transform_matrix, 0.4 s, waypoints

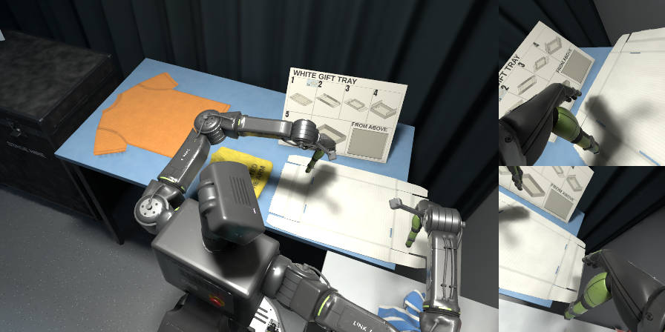R 363 -440 983, 0 0 -100, 100 0 0, 96, tips 15 -12 123, 21 106 124, 4 106 125, -13 107 122, -28 104 102. L 503 -111 931, -1 1 -100, -93 37 1, 96, tips 15 12 123, 21 -106 124, 4 -106 125, -13 -107 122, -28 -104 102. Base. Camera -324 -269 1892, 56 29 -78, 48 -88 1
right matrix: 0.000 1.000 -0.001 0.363 1.000 0.000 0.002 -0.440 0.002 -0.001 -1.000 0.983; gripper: 0.096; thumb: 0.015 -0.012 0.123; index: 0.021 0.106 0.124; middle: 0.004 0.106 0.125; ring: -0.013 0.107 0.122; little: -0.028 0.104 0.102
left matrix: -0.373 -0.928 -0.008 0.503 -0.928 0.373 0.007 -0.111 -0.004 0.010 -1.000 0.931; gripper: 0.096; thumb: 0.015 0.012 0.123; index: 0.021 -0.106 0.124; middle: 0.004 -0.106 0.125; ring: -0.013 -0.107 0.122; little: -0.028 -0.104 0.102
base: 0.000 0.000 0.000

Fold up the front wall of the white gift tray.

left matrix: -0.557 -0.831 -0.006 0.478 -0.831 0.557 0.015 -0.161 -0.009 0.013 -1.000 0.879
